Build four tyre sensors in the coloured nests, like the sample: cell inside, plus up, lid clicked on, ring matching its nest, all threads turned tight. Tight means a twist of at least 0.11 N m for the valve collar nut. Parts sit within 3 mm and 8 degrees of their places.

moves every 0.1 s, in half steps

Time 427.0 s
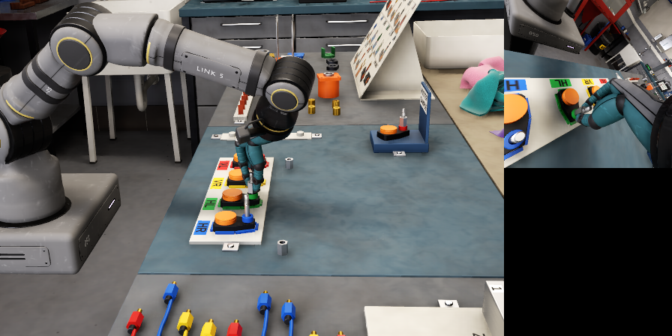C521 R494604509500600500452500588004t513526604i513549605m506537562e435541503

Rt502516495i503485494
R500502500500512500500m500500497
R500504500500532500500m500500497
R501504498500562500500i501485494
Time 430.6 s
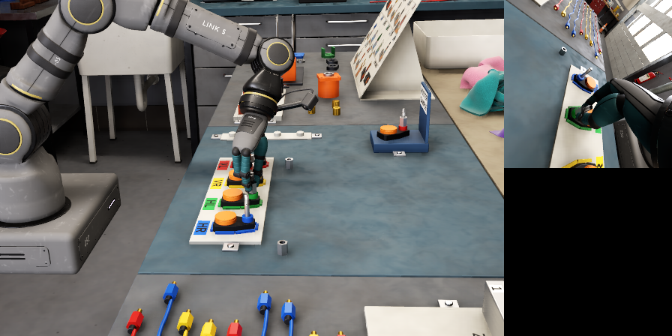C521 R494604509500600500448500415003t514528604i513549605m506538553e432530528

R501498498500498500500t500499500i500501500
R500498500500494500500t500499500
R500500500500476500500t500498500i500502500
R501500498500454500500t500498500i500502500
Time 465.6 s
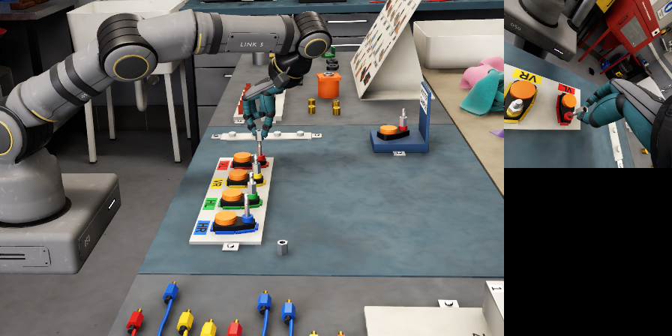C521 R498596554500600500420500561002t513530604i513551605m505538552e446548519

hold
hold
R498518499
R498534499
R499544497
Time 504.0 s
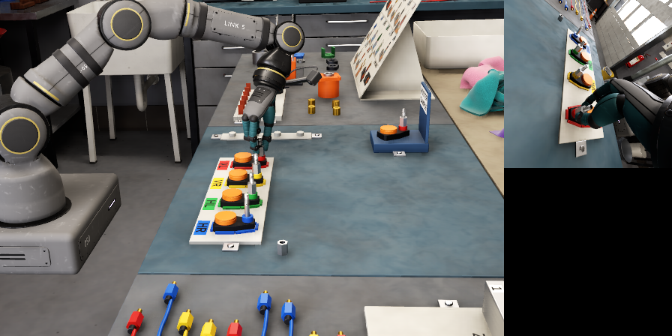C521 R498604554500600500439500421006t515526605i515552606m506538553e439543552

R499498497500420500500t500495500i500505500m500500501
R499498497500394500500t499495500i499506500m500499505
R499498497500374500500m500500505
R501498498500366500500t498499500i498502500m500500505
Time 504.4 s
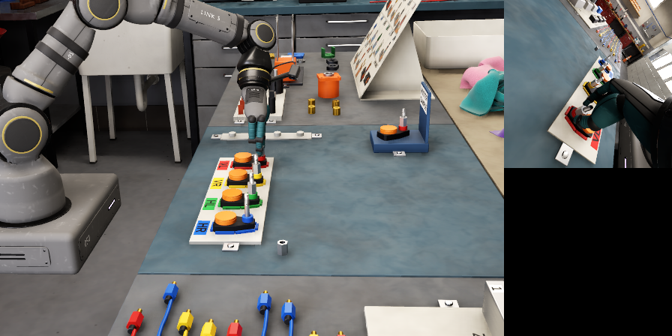C521 R498604553500600500497500400014t514521605i514558606m506537558e430533551

R501498498500364500500m500500505
R500498500498364499500t499500500
R500498500498364499500
R500498500500364500500
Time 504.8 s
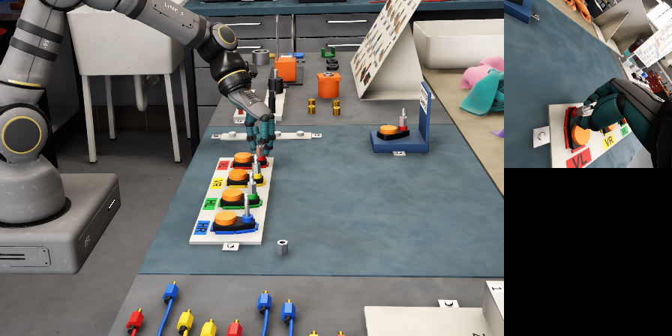C521 R498604554500600499570500429014t513521605i513558605m506537562e416523543

R500498500500370500500
R501498498503380499500
R501498498503396499500
R504498497503414499500
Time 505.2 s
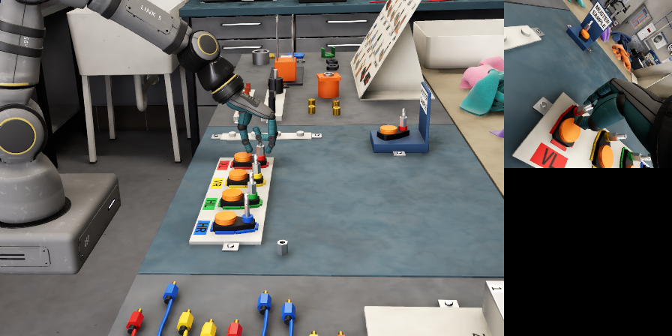C521 R498604554499600500600501491014t513521605i513558605m506537562e407519535

R504496497501430498500
R506498496501440498500
R504498497501444498500
R504500497501442498500
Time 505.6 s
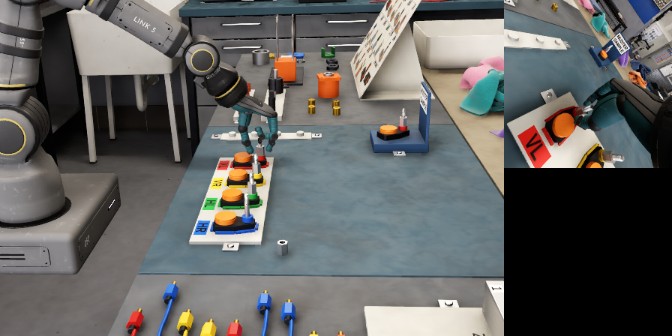C521 R498604554500600499596501527014t513521605i513558605m506537562e407519532

R503500499500428500500
R502498501500412500500
R502496501503392499500
R501496503503376499500
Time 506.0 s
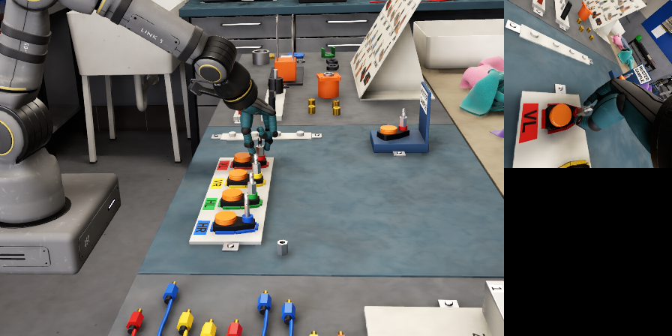C521 R498604554500600499569501572014t513521605i513558605m506537562e412520527

R502498501503366499500
R502500501502362501500
R501500498502362501500
R499502497502362501500
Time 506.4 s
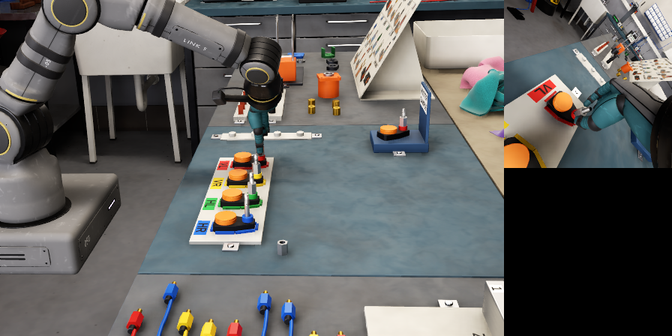C521 R498604555501600500496500600014t513521605i513558605m506537562e427528520

R497502496500362500500
R497502496499364502500
R497502496497366501500
R499502497497370501500
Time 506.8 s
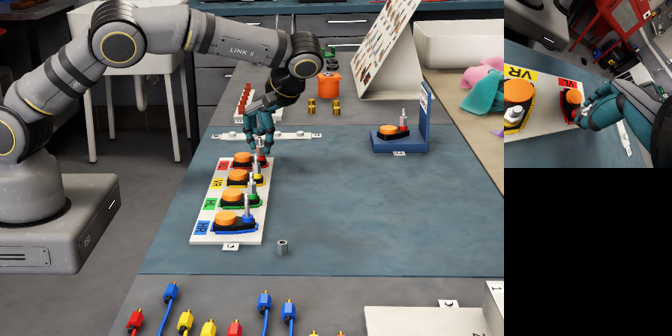C521 R498604554501600501425500566014t513521605i513558605m506537562e443542522

R499502497497388501500
R498500499497412501500
R498500499497444501500
hold
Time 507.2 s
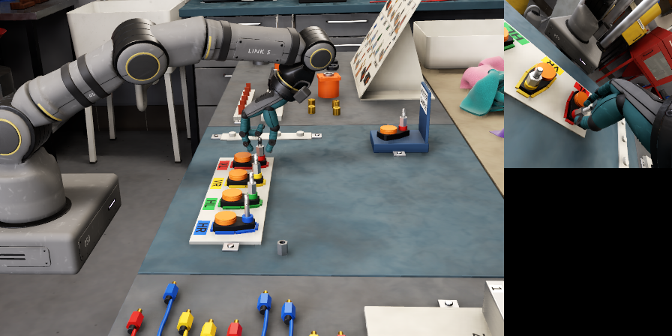C521 R498604554500600501403500523014t513521605i513558605m506537562e449551529

hold
hold
hold
Rt500505500i500494500
hold
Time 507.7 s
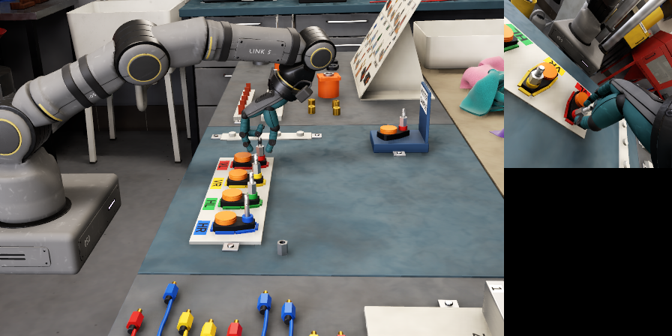C521 R498604554500600500402500521012t513522605i513557606m506537562e450552530

Rt500505500i501494500
Rt500505500i501494500
Rt500505500i501494500
Rt500501499i500498499
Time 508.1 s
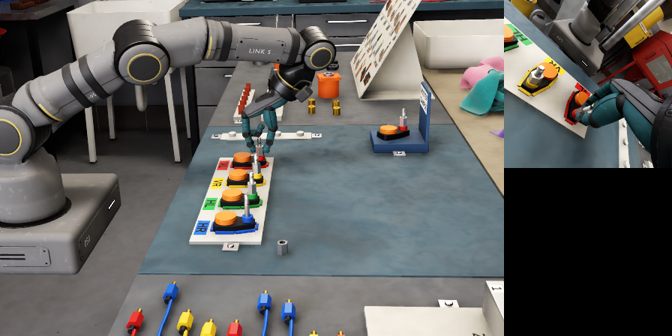C521 R498604554500600500402500521004t513527605i513551606m506537562e450552530

Rt500506498i501493497
Rt501513496i502487495m500500497
Rt501517494i502484494
hold
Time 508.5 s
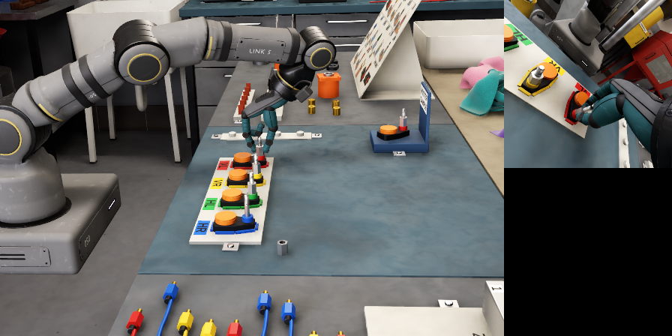C521 R498604554500600500402500521003t513528604i513549605m506537560e450552530

R500500500500510500500i503484494m500500497
R500502500500530500500
R500504500500560500500m500500497
R501504498500592500500
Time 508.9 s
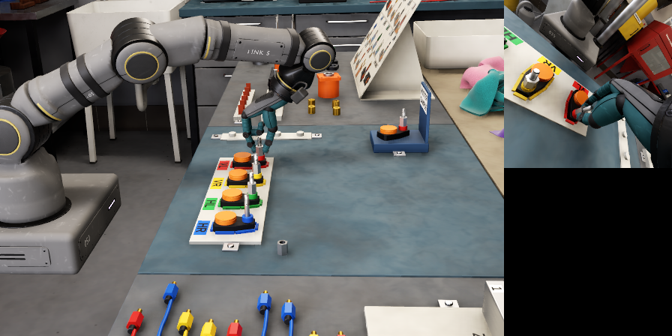C521 R498604554500600500407500536003t512528604i514549605m506537557e449550528

R501502498500616500500t502516494m500500498
R501502498500630500500
R503502499500636500500t504516495m500500498
R503502499501638498500
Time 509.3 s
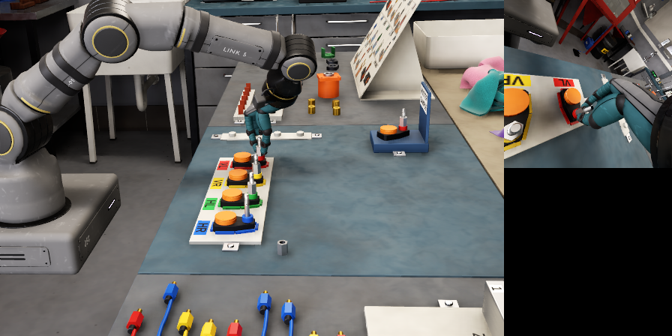C521 R498605554500600499453501588003t512528604i514548605m506537555e439538519

R501502498501638498500
R502502496503638499500i501486494m500501498
R500502496502638501500
R500502496500638500500
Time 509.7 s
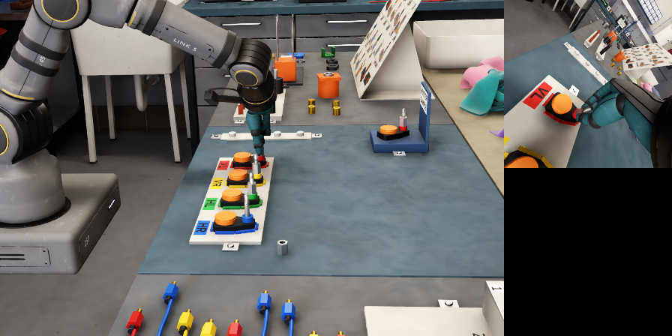C521 R498605554500600500532500595003t512527605i513548605m506538553e422525521

R500502496500632500500
R500502496501618498500
R499502497501600498500
R500502500501582498500
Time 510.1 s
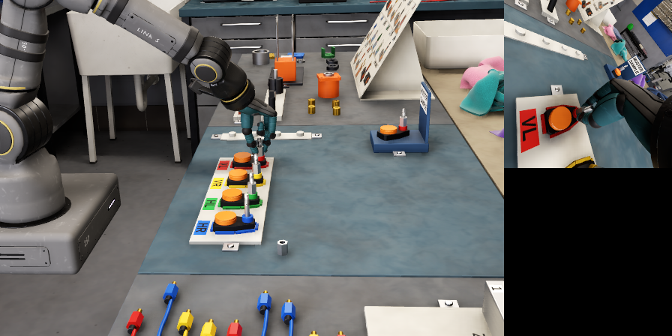C521 R498605554499600500587501549003t513528604i513549605m506538552e410519528

R500502500500568500500
R499502502500558500500
R499502502498556499500
R499502502498560499500
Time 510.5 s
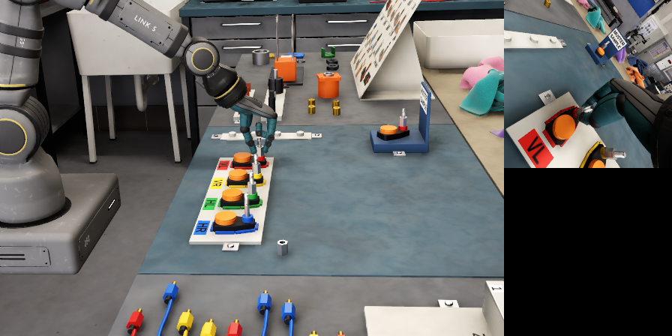C521 R498605554500600501599500513003t512528604i513549605m506538552e406518532

R500502500497572501500
R501502498497590501500
R501502498498600499500
R501502498496592498500
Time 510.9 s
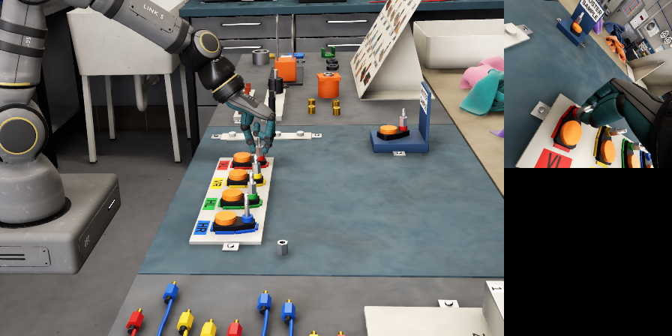C521 R498605554499600501594501465003t512529604i513550605m506538552e408519536

R501502498496572498500
R501502498496542500500
hold
hold
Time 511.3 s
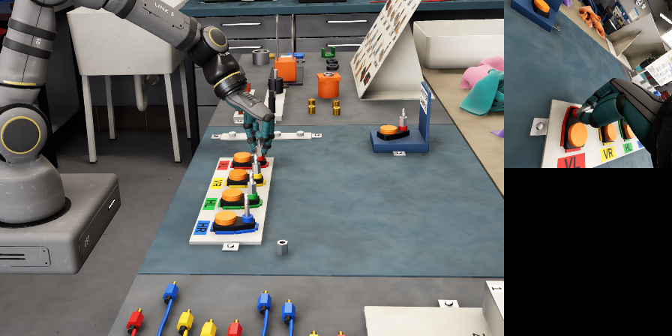C521 R498605554500600500578500437003t512529604i513550605m506538552e412521540

hold
R501502498500508500500
R501502498500514500500t505523490i505476489m500500501
R501502498499520502500t506528486i506472485
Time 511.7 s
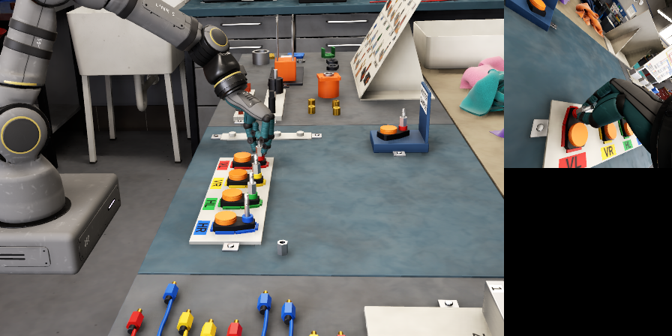C521 R498605554501600501575500434002t512529604i513550605m506538552e412521541

R501502498497522501500i506471484
R501502498497522501500t506529486i506471484
R501502498497522501500
R501502498499522502500
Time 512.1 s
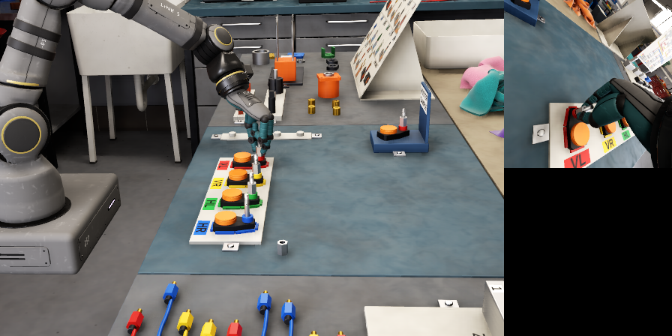C521 R498605554501600500566500425002t513529604i514549605m506538553e415522542

R501502498499522502500
R501502498499520502500
R500502500497520501500
R500502500497522501500
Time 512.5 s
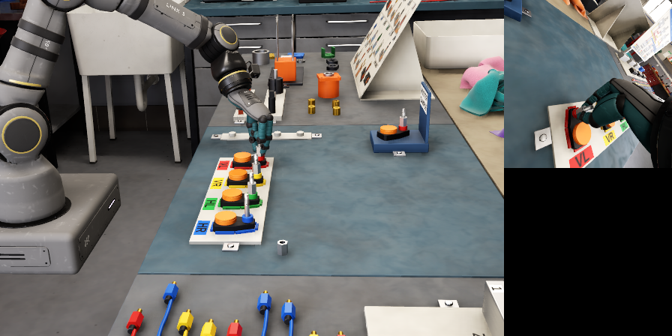C521 R498605554500600500556500417002t512529604i514549605m506538553e417523544

R500502500500522500500
R501502498500522500500
R501502498499522502500
R500502500499522502500
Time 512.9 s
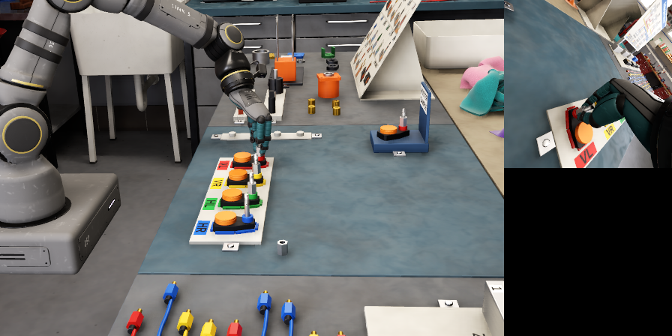C521 R498605553501600500545500410002t512529604i514549605m506538553e419525546

R500502500499522502500
R500502500499522502500
R500502500499522502500
R500502500497520501500t508529485
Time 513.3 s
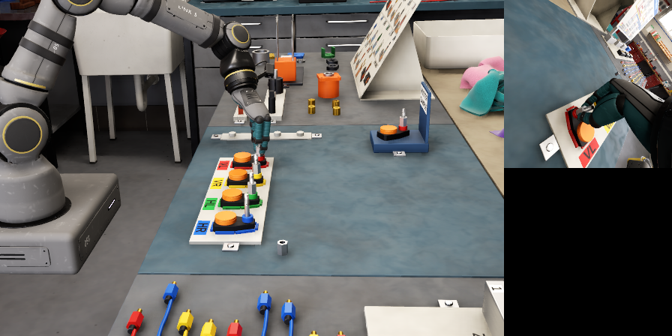C521 R498605554500600500532500405002t511529604i514549605m506538553e421527547

R498502499497520501500
R498502499499522502500
R498502499499522502500
R500502500499522502500
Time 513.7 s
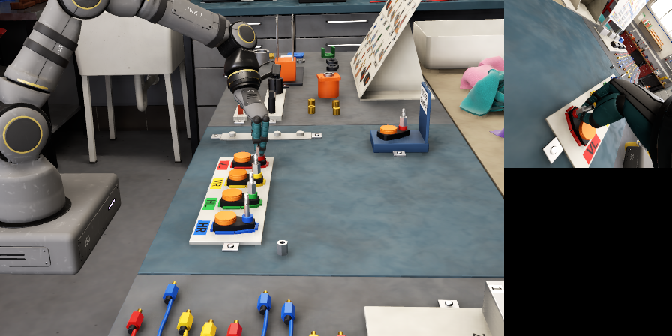C521 R498605554500600500520500402002t511530604i514549605m506538553e423528549

R500502500500522500500
R500502500500522500500t510529485
R500502500499520502500
R498502499499518502500
